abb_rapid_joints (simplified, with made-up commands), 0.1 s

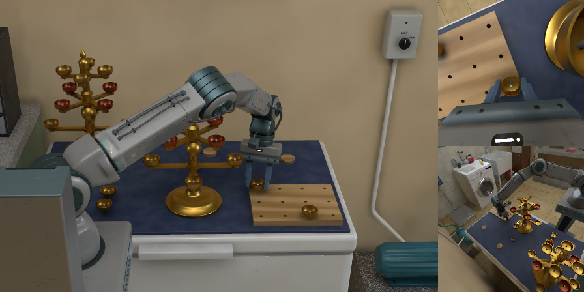R joints 62 67 32 65 -38 69 -9, 475 -452 44, -20 7 -98, 28 96 1, 41. Torso joints 606. Base. Camera -1047 -278 1019, 87 -4 -49, -4 -100 1
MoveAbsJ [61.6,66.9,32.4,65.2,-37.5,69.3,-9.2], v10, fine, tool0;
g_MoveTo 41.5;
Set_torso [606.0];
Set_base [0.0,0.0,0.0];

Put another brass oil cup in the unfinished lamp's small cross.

MoveAbsJ [61.8,65.4,32.6,65.6,-36.9,70.3,-9.5], v60, fine, tool0;
g_MoveTo 31.4;
Set_base [0.1,0.0,0.0];
